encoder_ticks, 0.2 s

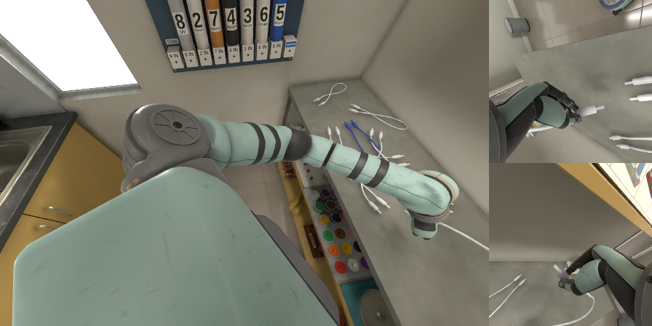R joints 128 34 -115 57 -116 112 -104, 600 -165 1327, 18 6 -98, 31 -95 0, 3, tips 13 28 104, 13 49 104, 6 38 53. L joints 62 7 -60 75 65 -64 -69, 506 -154 992, 80 -22 -55, 54 67 52, 1, tips 12 -32 105, 18 -49 106, 4 -42 105. Torso joints 360. Base. Head 54 57. Camera 50 55 1477, 30 44 -85, 80 -59 -3
3500,2438,741,2701,733,3319,860,3,13,28,104,13,49,104,6,38,53,2749,2132,1370,2896,2790,1323,1268,1,12,-32,105,18,-49,106,4,-42,105,360,0,0,2048,2657,2700

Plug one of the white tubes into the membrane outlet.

3487,2430,735,2691,737,3324,845,1,15,53,93,18,26,94,6,38,53,2777,2206,1380,3016,2860,1226,1301,1,14,-47,99,17,-38,102,4,-38,103,360,0,0,2048,2657,2700
